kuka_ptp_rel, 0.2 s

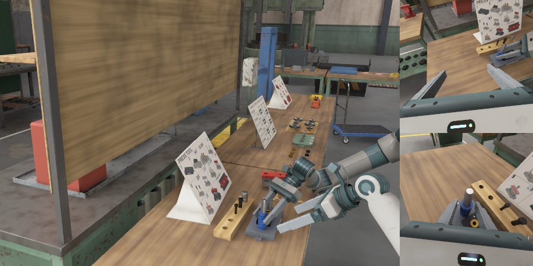R joints 51 9 -53 107 -150 81 28, 672 115 75, 57 48 -66, 64 -77 0, 54. L joints 29 63 2 129 -107 82 18, 583 381 233, 72 -30 -63, -39 -92 0, 128. Torso joints 638. Base. Camera 665 1400 798, 19 -94 -29, -98 -20 2

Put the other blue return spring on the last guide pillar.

R: PTP_REL {A1 0.07, A2 0.32, A3 0.21, A4 1.06, A5 0.26, A6 0.80, A7 0.31}
